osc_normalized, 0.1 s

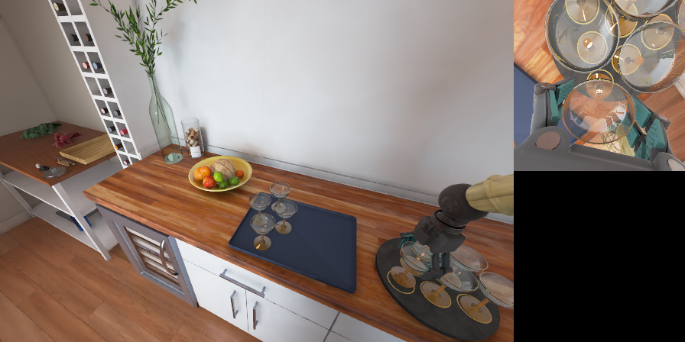R 647 -255 143, 0 1 -100, -86 -52 -1, 88. Base. Camera 131 36 695, 75 35 -56, 42 -91 0

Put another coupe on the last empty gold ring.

[0.000, -0.001, -0.044, 0.000, 0.000, 0.000, -0.41, 0.000, 0.000, 0.000]
